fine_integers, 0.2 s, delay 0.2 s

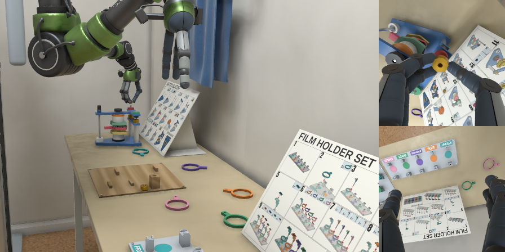R 301 -469 401, 0 1 -100, 14 99 1, 126, tips 0 -75 146, 12 74 147, -12 74 147. L 447 601 183, -5 -3 -100, 87 49 -6, 15, tips 0 16 143, 12 -18 146, -12 -15 145. Base. Camera 36 -1241 481, 35 91 -22, 94 -35 3
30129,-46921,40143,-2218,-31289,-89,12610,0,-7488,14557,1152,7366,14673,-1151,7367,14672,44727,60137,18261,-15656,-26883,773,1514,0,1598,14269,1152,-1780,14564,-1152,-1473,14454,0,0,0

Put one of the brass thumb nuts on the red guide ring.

30107,-46909,40151,-2219,-31283,-86,12610,0,-7483,14560,1151,7360,14675,-1152,7360,14675,44702,59729,18019,-15667,-26864,770,0,0,-207,13476,1151,168,13772,-1151,-114,13920,9,8,1
